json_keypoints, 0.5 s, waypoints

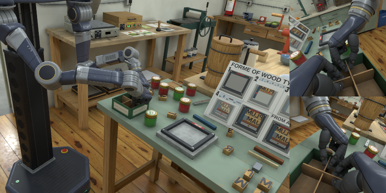R 531 129 51, -29 15 -94, 22 97 9, 0, tips 15 39 124, 24 52 125, 6 52 126, -10 43 56, -22 41 51. L 501 170 50, 3 -37 -93, -99 8 -7, 0, tips 15 -39 124, 24 -52 126, 6 -53 125, -10 -43 56, -22 -42 51. Base. Camera 1062 -735 615, -44 77 -46, 84 53 10
{"right": {"points": [566.5, 110.2, 164.2, 529.2, 118.9, 50.1, 533.5, 138.3, 51.9], "thumb": [15.1, 39.0, 124.3], "index": [23.7, 52.1, 125.1], "middle": [5.8, 52.4, 125.5], "ring": [-9.9, 42.9, 56.2], "little": [-21.8, 41.3, 51.0]}, "left": {"points": [497.5, 214.8, 160.9, 491.1, 170.9, 48.9, 511.0, 169.2, 50.2], "thumb": [14.7, -39.0, 124.4], "index": [24.2, -51.6, 126.0], "middle": [5.9, -53.0, 125.5], "ring": [-9.9, -43.1, 55.7], "little": [-21.8, -42.2, 51.0]}, "base": [0.0, 0.0, 0.000]}

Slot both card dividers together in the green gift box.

{"right": {"points": [566.7, 110.0, 163.3, 528.4, 114.8, 48.8, 534.4, 141.8, 51.3], "thumb": [15.2, 33.4, 124.6], "index": [23.7, 57.7, 125.3], "middle": [5.9, 57.9, 125.8], "ring": [-10.1, 42.8, 56.0], "little": [-21.1, 40.5, 51.7]}, "left": {"points": [497.7, 214.7, 160.4, 487.4, 171.1, 48.1, 515.0, 168.8, 50.0], "thumb": [14.5, -33.3, 124.7], "index": [24.2, -57.1, 126.1], "middle": [6.0, -58.4, 125.5], "ring": [-10.1, -43.4, 55.5], "little": [-21.2, -41.5, 51.7]}, "base": [-0.1, 0.2, 0.000]}
